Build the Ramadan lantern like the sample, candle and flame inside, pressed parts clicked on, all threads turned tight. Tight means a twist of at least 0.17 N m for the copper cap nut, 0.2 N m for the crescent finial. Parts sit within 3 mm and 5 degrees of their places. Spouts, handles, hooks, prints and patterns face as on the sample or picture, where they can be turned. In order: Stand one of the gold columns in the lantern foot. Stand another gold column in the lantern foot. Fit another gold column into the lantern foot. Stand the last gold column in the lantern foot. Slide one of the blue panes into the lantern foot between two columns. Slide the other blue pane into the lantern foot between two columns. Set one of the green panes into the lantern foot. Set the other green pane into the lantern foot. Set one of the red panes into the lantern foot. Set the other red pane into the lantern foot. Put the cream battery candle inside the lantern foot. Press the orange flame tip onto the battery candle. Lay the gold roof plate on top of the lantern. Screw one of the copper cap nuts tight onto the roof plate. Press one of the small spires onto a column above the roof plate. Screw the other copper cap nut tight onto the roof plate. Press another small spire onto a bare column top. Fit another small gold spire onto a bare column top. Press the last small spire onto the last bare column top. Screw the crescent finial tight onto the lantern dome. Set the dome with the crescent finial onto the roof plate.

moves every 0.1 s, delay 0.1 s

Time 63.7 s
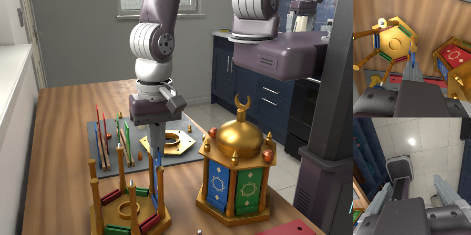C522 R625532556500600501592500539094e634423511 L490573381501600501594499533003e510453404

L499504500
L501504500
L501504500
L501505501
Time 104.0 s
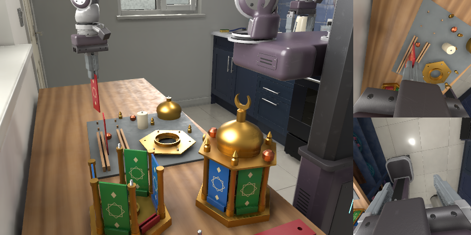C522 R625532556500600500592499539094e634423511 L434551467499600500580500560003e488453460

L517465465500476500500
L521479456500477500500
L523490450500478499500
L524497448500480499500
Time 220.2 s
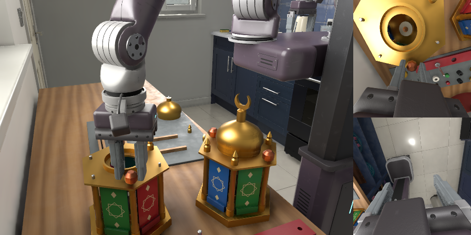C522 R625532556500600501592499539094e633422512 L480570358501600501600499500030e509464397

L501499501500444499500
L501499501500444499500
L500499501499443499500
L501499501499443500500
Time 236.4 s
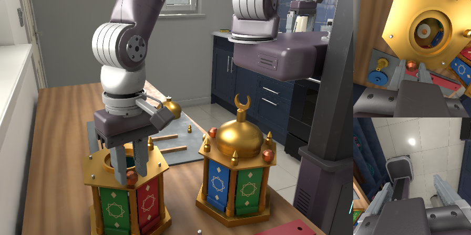C522 R625532556500600501592499539094e633422512 L480571358501600501574499567030e509464397

L501499500500443500500
L501499500500443499500
L501499501500444499500
L500499501500444500500
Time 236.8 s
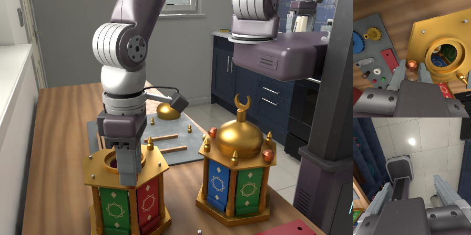C522 R625532556500600501592500539094e633422512 L480571358501600501499499600030e509465396

L501499501500443500500
L501498501500444500500
L501498501500444499500
L501499501500444499500
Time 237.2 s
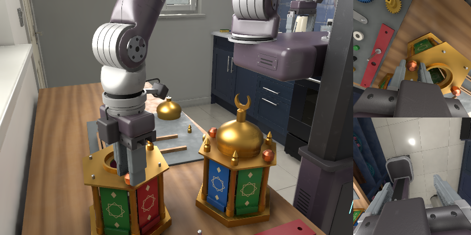C522 R625532556500600501592499539094e633422512 L480571358500600502425499566030e509464396

L501499501499444500500
L501499501499444500500
L500499501500443500500
L500499501500444500500
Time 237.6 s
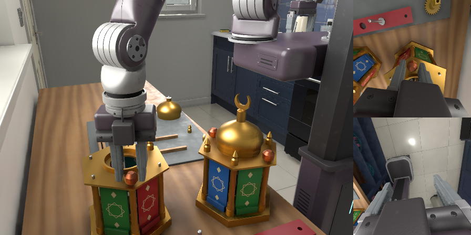C522 R625532556500600501592499539094e633422512 L480571358501600501401501488030e509464396

L501499501500444499500
L501499501500444499500
L501499501499444500500
L501499501499444500500
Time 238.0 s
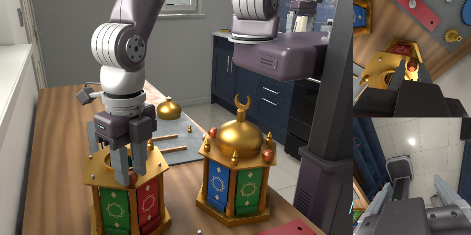C522 R625532556500600501592499539094e633422512 L480571358501600502443502418030e509465396

L501499501500446500500
L501502501500454500500
L501505501500465500500
L501504501500481500500
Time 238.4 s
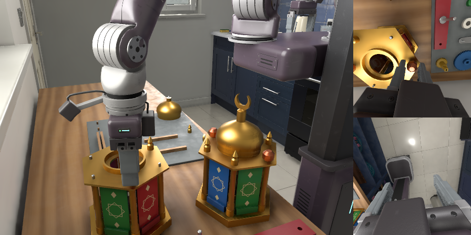C522 R625532556500600501592499539094e633422512 L480571358500600502509502400030e509465396

hold
hold
hold
L500498501499500500470
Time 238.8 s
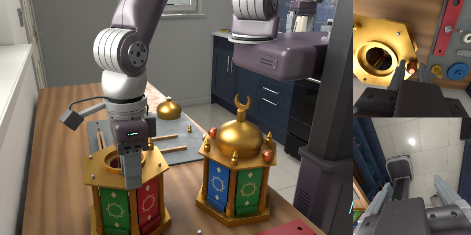C522 R625532556500600501592499539094e633422512 L480573358500600502533502406030e509466396

hold
hold
hold
L501499502500507500500
L501499502500519500500
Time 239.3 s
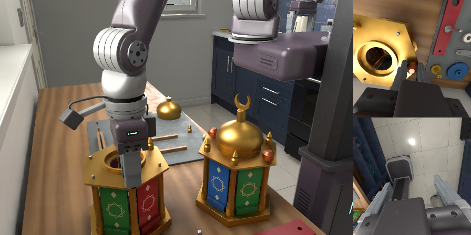C522 R625532556500600501592499539094e633422512 L480573358500600501533501406023e509466396

L501499502500534500500
L501499502500546500500
L501499502500553500500
L501499502500556500500
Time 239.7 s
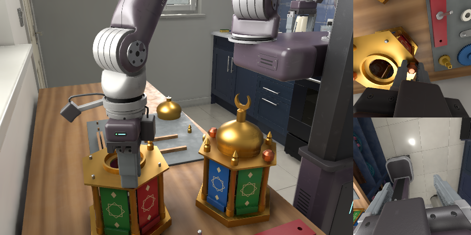C522 R625532556500600501592499539094e633422512 L480573358501600501487501401023e509465396

L501499502501557501500
L501499502501556501500
L501499502500547500500
L501499502500533500500
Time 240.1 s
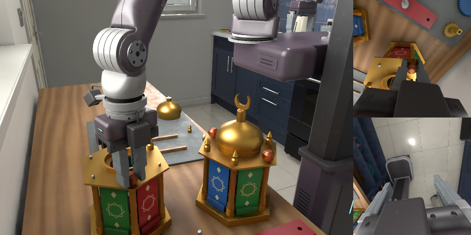C522 R625532556500600501592499539094e633422512 L480573358500600501424501435023e509466396

L501499502500522500500
L501499502500519500500
L501499502500519500500
L501499502500519500500
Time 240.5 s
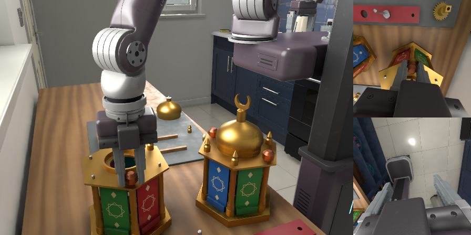C522 R625532556500600501592499539094e633422512 L480573358501600501402501480023e509466396

L501499502501526501500
L501499502501541501500
L501499502501552501500
L501499502500556501500
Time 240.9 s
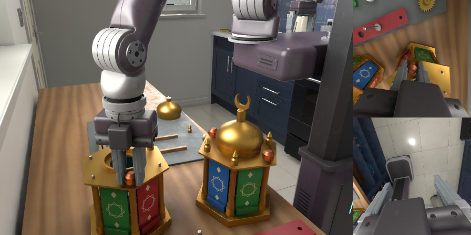C522 R625532556500600501592499539094e633422512 L480573358501600501403501523023e509466396

L501499502501556501500
L501499502501556501500
L501499502501557501500
L501499502501557501500
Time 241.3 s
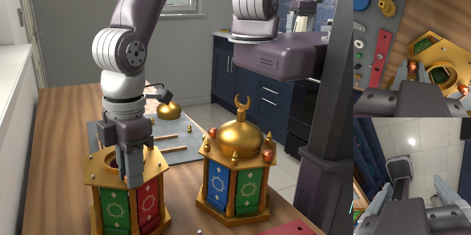C522 R625532556500600501592499539094e633422512 L480573358501600501452500588023e509466396

L501499502501547500500
L501499502501532500500
L501499502501523500500
L501499502501519500500
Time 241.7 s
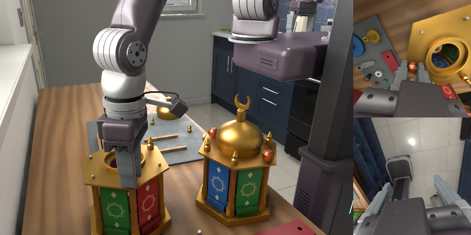C522 R625532556500600501592499539094e633422512 L480573358500600500518500598023e509465396

L501499502501519500500
L501499502501518500500
L501499502501526500500
L501499502501542500500
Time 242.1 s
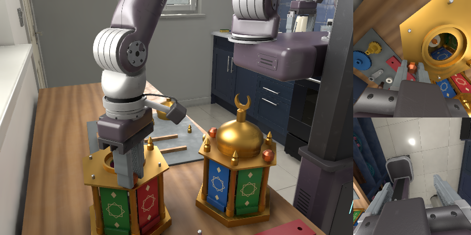C522 R625532556500600501592499539094e633422512 L480573358500600500542500591023e509465396

L501499502501552500500
L501499501501555500500
L501499501501556500500
L501499501500557500500
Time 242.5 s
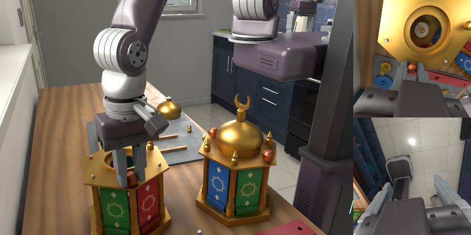C522 R625532556500600501592500539094e633422512 L480573358500600501592500539023e509466396

L501499501500547500500
L501499501500527500500
L501499501500515500500
L501499501500511500500
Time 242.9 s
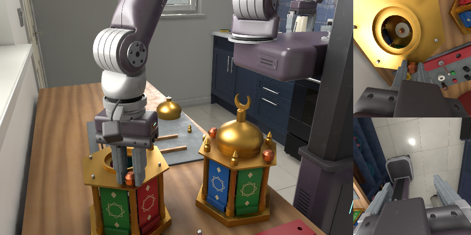C522 R625532556500600501592499539094e633422512 L480573358500600501597500475023e509466396

L501499501500510500500
L501499501500510500500
L501499501500499500500
hold
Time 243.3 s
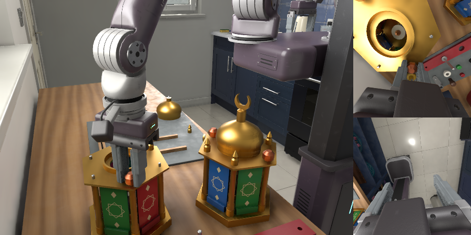C522 R625532556500600501592499539094e633422512 L480573358500600501592500460023e509466396

hold
hold
hold
L501497501500500500510
L501496501500498500507
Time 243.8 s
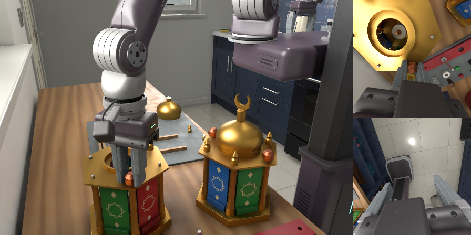C522 R625532556500600501592499539094e633422512 L480573358500600501593500464023e509466396

L501494501500488500500
L501495501500476500500
L500496500499464500500
L500498500499454500500
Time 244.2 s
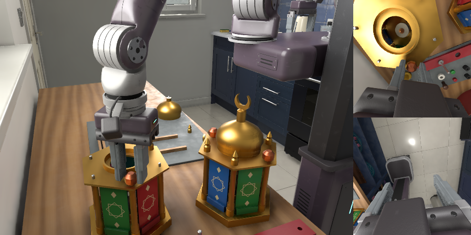C522 R625532556500600501592500539094e633422512 L480572358500600501598500482030e509465396

L501499501500450500500
L501499501500448500500
L501499501500448499500
L501499501500451500500
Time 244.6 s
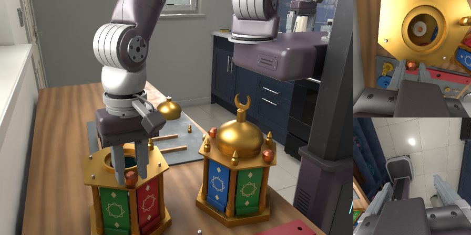C522 R625532556500600501592499539094e633422512 L480571358500600501586499551030e509464396

L501502501500458500500
L501505501500469500500
L500504501500483500500
hold
